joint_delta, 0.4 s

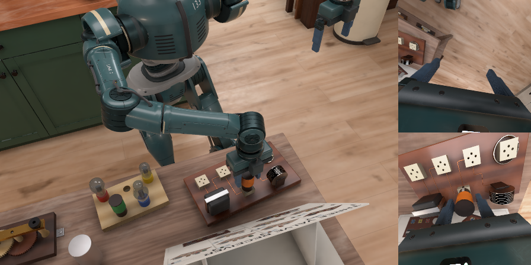R joints 94 17 -105 73 -82 79 -116, 538 -72 86, 0 -1 -100, 15 99 -1, 50. L joints 119 64 -95 103 -72 107 -139, 412 328 295, 0 0 -100, 0 100 0, 110. Torso joints 379. Base. Camera 922 -418 884, -57 31 -76, 55 83 -7

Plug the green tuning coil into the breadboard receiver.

R515501508502510517499500 L500501500501500500500500 B500500500
